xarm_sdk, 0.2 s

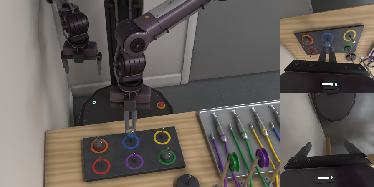R 284 -118 41, 0 0 -100, 0 100 0, 110. L 568 75 102, 26 0 -97, 0 100 0, 9. Camera 1213 136 947, -67 -3 -74, -5 100 0
right.set_servo_cartesian([283.7, -118.2, 40.7, -179.9, -0.1, -180.0])
right.set_gripper_position(850)
left.set_servo_cartesian([567.7, 74.7, 101.9, -180.0, 15.0, -179.8])
left.set_gripper_position(68)

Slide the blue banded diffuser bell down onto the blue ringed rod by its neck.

right.set_servo_cartesian([283.8, -118.2, 40.6, -179.9, -0.1, -180.0])
left.set_servo_cartesian([567.7, 74.5, 85.2, -179.9, 15.1, -179.8])
left.set_gripper_position(53)
